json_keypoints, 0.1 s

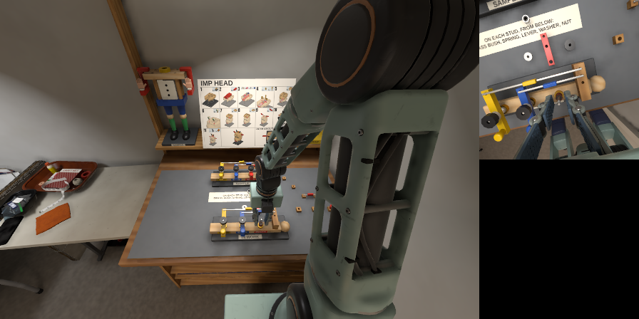R 344 45 961, -1 0 -100, 1 -100 0, 26. Base. Camera 3 133 1587, 73 -2 -68, -2 -100 0
{"arm": {"points": [345.6, 44.9, 1081.4, 343.8, 68.0, 961.5, 344.1, 22.2, 961.4]}, "base": [0.0, 0.0, 0.000]}

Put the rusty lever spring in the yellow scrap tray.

{"arm": {"points": [345.3, 44.9, 1070.4, 343.8, 68.0, 950.5, 344.1, 22.2, 950.4]}}
